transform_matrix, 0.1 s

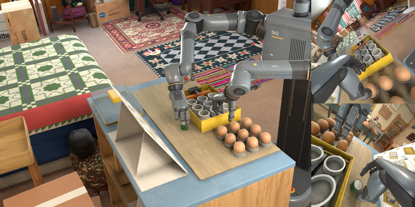R 643 -175 836, 0 1 -100, 57 82 1, 27, tips 17 17 123, 26 76 125, 6 44 75, -13 40 66. L 562 -11 895, 0 0 -100, 22 98 0, 53, tips 17 -12 124, 27 -81 125, 6 -81 125, -13 -41 67. Base. Camera 1538 758 1704, -54 -67 -51, -74 66 -9
right matrix: -0.822 0.569 0.001 0.643 0.569 0.822 0.007 -0.175 0.003 0.006 -1.000 0.836; gripper: 0.027; thumb: 0.017 0.017 0.123; index: 0.026 0.076 0.125; middle: 0.006 0.044 0.075; ring: -0.013 0.040 0.066
left matrix: -0.976 0.217 0.002 0.562 0.217 0.976 0.001 -0.011 -0.002 0.001 -1.000 0.895; gripper: 0.053; thumb: 0.017 -0.012 0.124; index: 0.027 -0.081 0.125; middle: 0.006 -0.081 0.125; ring: -0.013 -0.041 0.067
base: 0.000 0.000 0.000

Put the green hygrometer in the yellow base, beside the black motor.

right matrix: -0.822 0.569 0.003 0.644 0.569 0.822 0.008 -0.175 0.002 0.008 -1.000 0.819; gripper: 0.019; thumb: 0.017 0.022 0.123; index: 0.026 0.072 0.125; ring: -0.013 0.041 0.066
left matrix: -1.000 -0.008 0.002 0.568 -0.008 1.000 0.001 -0.010 -0.002 0.001 -1.000 0.892
base: 0.000 0.000 0.001
